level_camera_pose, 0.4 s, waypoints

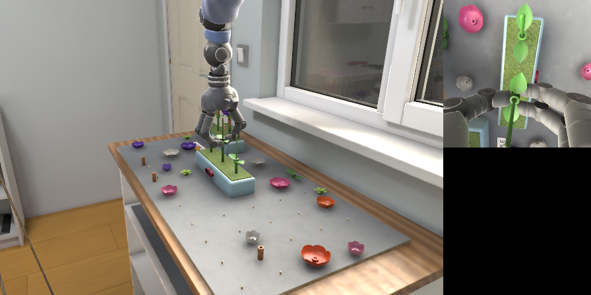R -1 350 970, 4 100 4, -89 5 -45, 7, tips 0 -19 158, 15 11 159, -15 10 159. Base. Camera 469, 0 35 94, 100 0 0
R500588493504600504411505455007t500500500i500500500m500500500 B500500500

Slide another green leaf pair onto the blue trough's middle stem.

R500589492504600505416506446004t500503499
